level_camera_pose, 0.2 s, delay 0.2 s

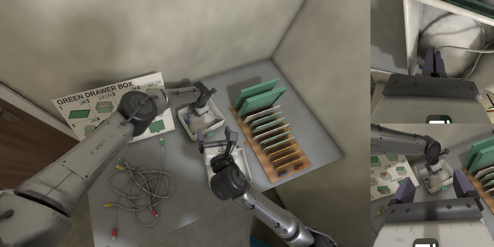R 96 535 203, -11 32 94, 99 1 12, 85. L 63 769 405, 0 100 -1, 53 -1 -85, 3. Base. Head 17 66. Camera 803, 0 91 41, 100 0 0
R524634301489532594599501512085 L516692351500600499553499415003 B500500500 E500500

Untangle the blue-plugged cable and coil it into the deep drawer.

L516692351500600500552499415017
